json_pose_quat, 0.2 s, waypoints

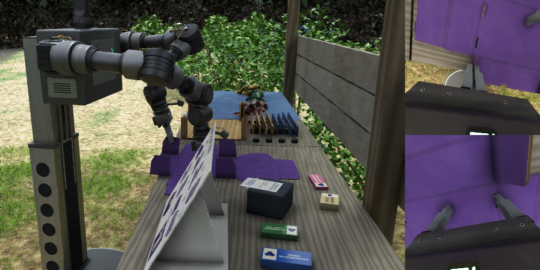R 566 -99 16, 11 2 -99, 15 -99 0, 100. L 383 66 72, 31 5 -95, 13 -99 -1, 3. Base. Camera 862 -1569 562, -20 94 -27, 98 21 1
{"right": {"position": [0.566, -0.099, 0.016], "rotation": [0.006, -0.996, -0.073, -0.056], "gripper": 0.100}, "left": {"position": [0.383, 0.066, 0.072], "rotation": [0.017, -0.985, -0.064, -0.157], "gripper": 0.003}, "base": [0.000, 0.000, 0.000]}

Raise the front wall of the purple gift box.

{"right": {"position": [0.564, -0.100, 0.002], "rotation": [0.002, -0.996, -0.074, -0.054]}, "left": {"position": [0.408, 0.067, 0.077], "rotation": [0.011, -0.983, -0.069, -0.168], "gripper": 0.004}}
